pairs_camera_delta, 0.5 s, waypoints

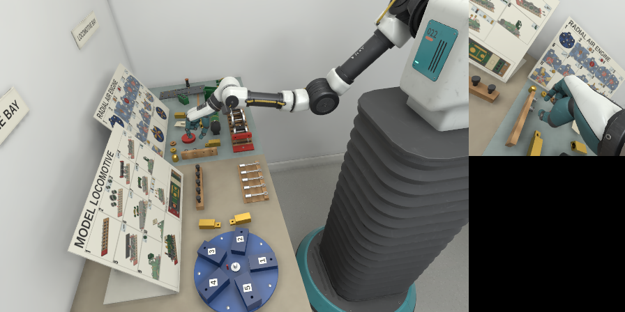R -147 -78 1015, -16 77 61, -98 -6 -19, 12, tips 15 28 124, 15 66 125, 7 44 74, -10 40 66, -21 39 59. Base. Camera 1553, -8 -73 -67

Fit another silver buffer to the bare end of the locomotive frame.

position x=-9 y=+51 z=+34 rotation rx=-0.4 ry=-0.7 rz=+0.8 grip=-1 thumb thumb_x=+0 thumb_y=+0 thumb_z=+0 index index_x=+0 index_y=-1 index_z=+0 middle middle_x=+0 middle_y=+0 middle_z=+0 ring ring_x=+0 ring_y=+0 ring_z=+0 little little_x=+0 little_y=+0 little_z=+0 | base forward=+0 left=+0 turn_left=+0.0
